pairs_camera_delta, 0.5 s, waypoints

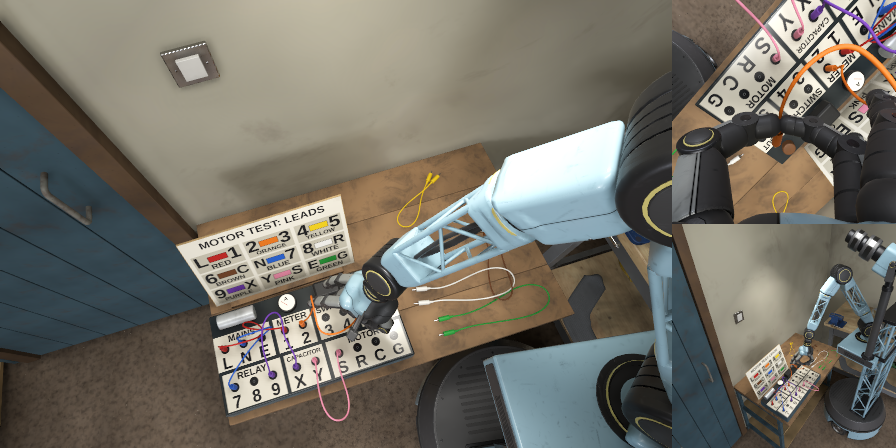R 46 211 958, -19 48 86, -84 -52 11, 0, tips 0 -15 158, 30 100 175, 0 4 161, -30 95 177. Camera 1172, -6 -42 -91

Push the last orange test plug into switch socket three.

position x=-64 y=+25 z=+0 rotation rx=-17.6 ry=-17.8 rz=+5.5 thumb thumb_x=+0 thumb_y=+6 thumb_z=-3 index index_x=+0 index_y=+0 index_z=+0 middle middle_x=+0 middle_y=-11 middle_z=-8 ring ring_x=+0 ring_y=+0 ring_z=+0
